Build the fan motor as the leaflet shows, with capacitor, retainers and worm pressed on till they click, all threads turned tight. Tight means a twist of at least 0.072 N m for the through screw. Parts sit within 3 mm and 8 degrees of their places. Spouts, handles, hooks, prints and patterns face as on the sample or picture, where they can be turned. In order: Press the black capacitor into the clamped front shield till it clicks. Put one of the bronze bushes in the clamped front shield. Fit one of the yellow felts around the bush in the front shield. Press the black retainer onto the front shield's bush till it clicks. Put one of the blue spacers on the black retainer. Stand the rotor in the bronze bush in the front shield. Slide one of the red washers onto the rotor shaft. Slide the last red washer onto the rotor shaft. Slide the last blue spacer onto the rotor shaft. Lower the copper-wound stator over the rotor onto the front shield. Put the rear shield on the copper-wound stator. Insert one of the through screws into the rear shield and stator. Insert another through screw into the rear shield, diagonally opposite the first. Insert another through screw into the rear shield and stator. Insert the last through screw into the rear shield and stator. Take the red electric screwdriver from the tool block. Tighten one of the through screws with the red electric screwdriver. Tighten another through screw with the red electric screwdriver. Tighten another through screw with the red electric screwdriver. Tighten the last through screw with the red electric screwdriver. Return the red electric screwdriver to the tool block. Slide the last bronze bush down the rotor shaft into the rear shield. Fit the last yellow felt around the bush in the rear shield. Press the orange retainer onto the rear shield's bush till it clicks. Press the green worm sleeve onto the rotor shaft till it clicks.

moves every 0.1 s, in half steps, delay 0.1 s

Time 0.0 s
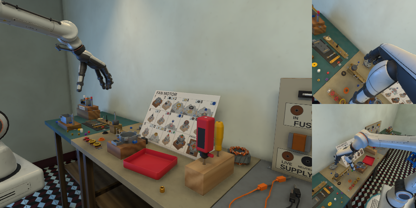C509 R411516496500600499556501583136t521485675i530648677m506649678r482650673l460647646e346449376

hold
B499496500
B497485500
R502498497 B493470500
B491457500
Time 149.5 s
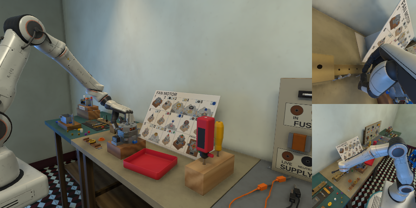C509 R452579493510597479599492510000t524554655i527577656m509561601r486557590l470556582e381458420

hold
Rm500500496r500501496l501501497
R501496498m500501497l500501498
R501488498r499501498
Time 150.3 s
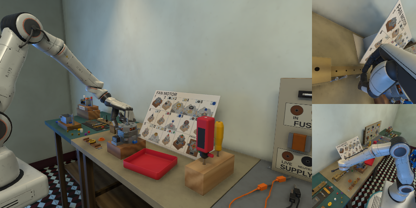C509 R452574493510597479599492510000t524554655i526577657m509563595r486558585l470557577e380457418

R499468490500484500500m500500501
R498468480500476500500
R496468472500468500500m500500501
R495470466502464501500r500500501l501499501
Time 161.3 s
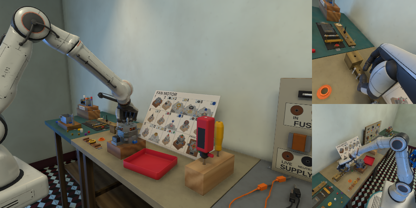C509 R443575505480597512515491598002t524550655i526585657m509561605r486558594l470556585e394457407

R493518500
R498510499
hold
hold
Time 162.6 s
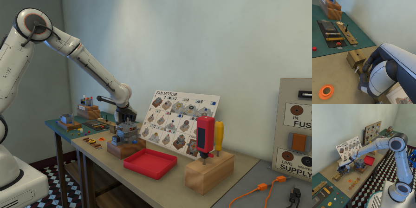C509 R442579505481597512515491598000t524554655i526580657m509561605r486558594l470556585e395457408

Rt500503500i501494499
Rt500503500
Rt500501499i500499499r500500499
Rt500502498i500498498m500500496r500500496l501500496
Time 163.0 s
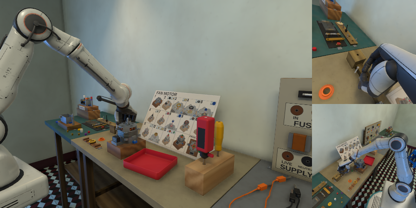C509 R442578505481597512515491598000t524555656i526577658m509561605r486558594l470556585e395457408

Rm500500495
Rt501504498i501496498r500500496
Rm500500495r500500496l501501496
R499492497m500500496r500500496
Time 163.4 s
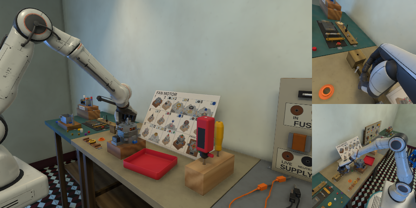C509 R442579505481597512515491598000t524554655i526577657m509561600r486557589l470556581e395457408

R499482497i500497499m500501496r499501497l500501497
R498474499t500503499
R498472499m500501500
R500466496m500500501
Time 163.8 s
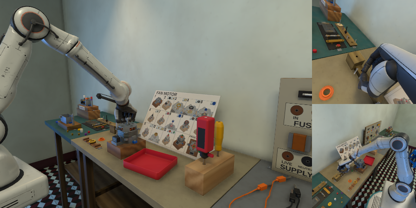C509 R442575505481597512515491598000t525554655i526577657m509562595r486558586l470557577e394456407

R505454491l501500501
R516448474499498502500
R532444452m500500501r500501501
R546446432500498500500
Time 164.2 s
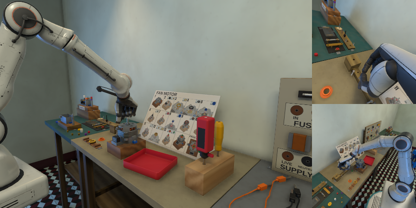C509 R444565501480597511514491599000t525554655i526577657m509562596r486558586l470557578e391454403

R553450425500496500500
R554454423
R554456423499496502500
R554456420
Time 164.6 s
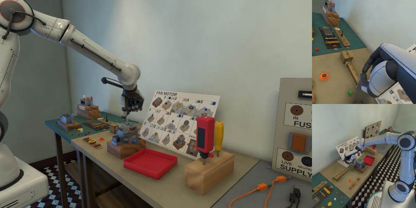C509 R456554485480597512513490599000t525555655i526577657m509562597r486559587l470557578e390452396

R556454420497498501500
R555454421497496501500
R555456421
R549470427
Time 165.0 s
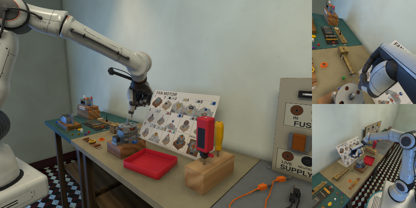C509 R468544468480597512511490599000t525555655i526577657m509562597r486559587l470557578e391452392

R545488434497496501500
R533510454
R516530477
R504532490
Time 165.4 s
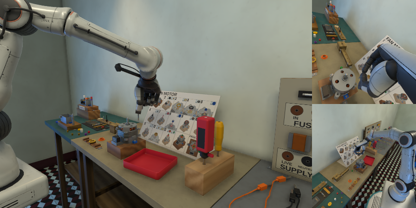C509 R476543456480597511509491599000t525555655i526577657m509562597r486559587l470557578e396453389

R499518497
R498504499500500500500
hold
hold
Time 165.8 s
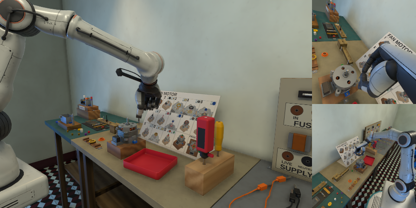C509 R476547456479597511509491599000t525555655i526577657m509562597r486559587l470557578e398454390

hold
R497508493503500499500
R496518488506500499500
R497516489
R497508493
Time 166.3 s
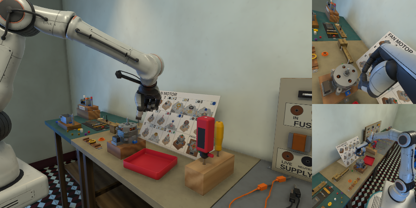C509 R476549455480597513509489599000t525555655i526577657m509562597r486559587l470557578e398454389

R498504499
R497504501
R497504501
R498504499
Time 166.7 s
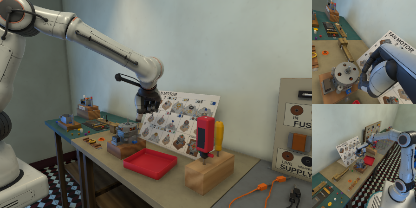C509 R476551454480597513509489599000t525555655i526577657m509562597r486559587l470557578e399454389

hold
hold
hold
R498510499
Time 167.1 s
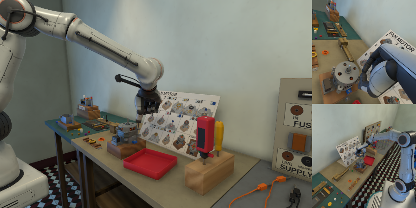C509 R476552454480597513509489599000t525555655i526577657m509562597r486559587l470557578e399455389

R498522499
R500528500502500501500
R500524500
R500516500
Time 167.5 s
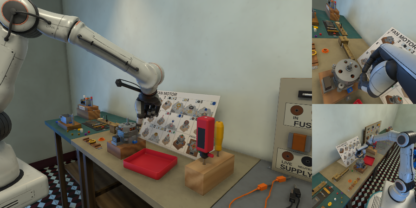C509 R476557454479597513509488599000t525555655i526577657m509562597r486559587l470557578e401455390

R498508499
R498504499
R498504499
hold
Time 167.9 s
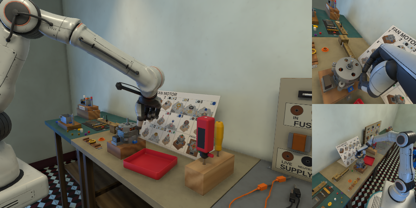C509 R476559454479597514509488599000t525555655i526577657m509562597r486559587l470557578e402456390

hold
hold
Rt500501499i500498499
Rt501500500i500499500
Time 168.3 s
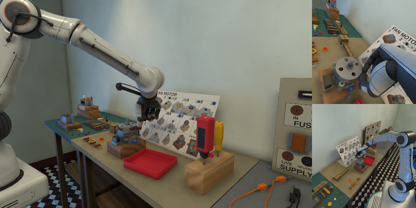C509 R476559454479597514509488599000t524555655i526577657m509562597r486559587l470557578e402456390

Rt500499500i500501500
Rt500498500i500502500
Rt500496500i500505500m500500501r500500501l500500501
Rt500495500i499506500m500500503r500500503l500499502
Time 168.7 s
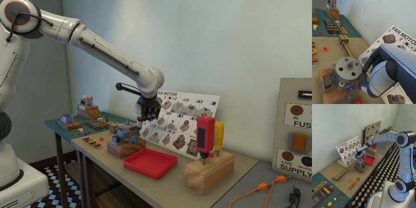C509 R476559454479597514509488599000t525553655i526578657m509562597r486559587l470557578e402456390

Rl500498504
Rm500500503r500500503l501498504
Ri500501499m500500503r500500503l500500502
Rm500500503l501500502
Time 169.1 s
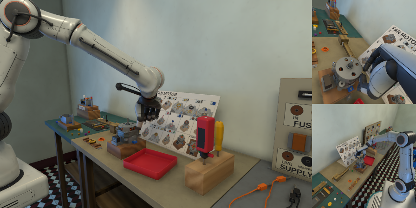C509 R476559454479597514509488599003t525549655i525584657m509562601r486558591l470555583e402456390

Rm499500503r500499502
Rm499500503r500499502
Rl500500501
Rm500500502
hold
R498488499
R498470499
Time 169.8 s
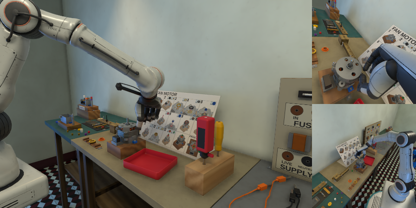C509 R476559454479597514509488599003t525549655i526585657m509561605r486557594l470555585e402456390

R498456499
R498452499
R498464499
R497484501499500502500
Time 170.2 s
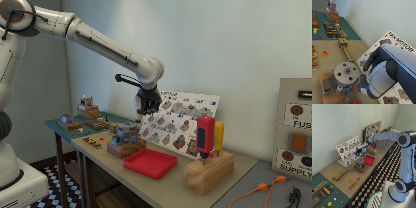C509 R476550454480597514509488599003t525549655i526585657m509561605r486557594l470555585e399455389

hold
hold
hold
hold
R487486520500506500500
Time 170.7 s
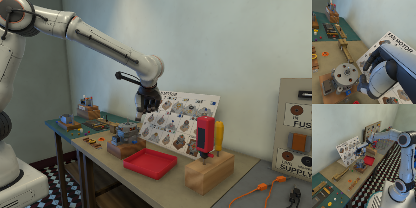C509 R476549454479597513509489599003t525549655i526585657m509561605r486557594l470555585e399454389

R475474545500514500500
R462476570498520499500
R452488586498524499500
R450508589499524497500
